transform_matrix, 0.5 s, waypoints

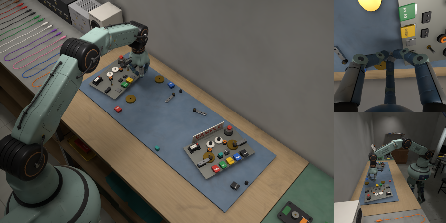R 163 -665 937, 2 -5 -100, 84 -55 4, 11, tips 0 -12 146, 13 7 146, -12 7 146. Base. Camera -726 116 2085, 43 -47 -77, -72 -69 2
matrix: 0.549 0.835 0.016 0.163 0.835 -0.548 -0.047 -0.665 -0.030 0.039 -0.999 0.937; gripper: 0.011; thumb: 0.000 -0.012 0.146; index: 0.013 0.007 0.146; middle: -0.012 0.007 0.146
base: 0.000 0.000 0.000

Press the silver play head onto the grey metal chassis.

matrix: 0.980 0.200 0.026 0.245 0.201 -0.977 -0.067 -0.640 0.012 0.071 -0.997 0.924; gripper: 0.000; thumb: 0.000 -0.003 0.141; index: 0.000 0.000 0.139; middle: 0.000 0.001 0.139
